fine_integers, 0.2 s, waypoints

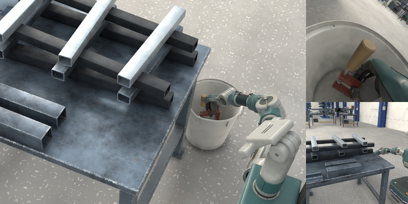R 358 -739 167, 2 8 -100, 57 -82 -6, 18, tips 15 29 124, 22 62 125, 4 62 125, -12 61 122, -26 60 109. Camera 158 906 1923, 20 -66 -73, -92 -37 9
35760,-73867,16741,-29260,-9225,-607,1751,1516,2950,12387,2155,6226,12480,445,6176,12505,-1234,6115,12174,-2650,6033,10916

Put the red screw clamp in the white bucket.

35747,-73914,15586,-29265,-9228,-596,237,1501,6950,10386,1993,4125,11555,492,4671,11726,-1175,5449,11908,-2667,5897,10915
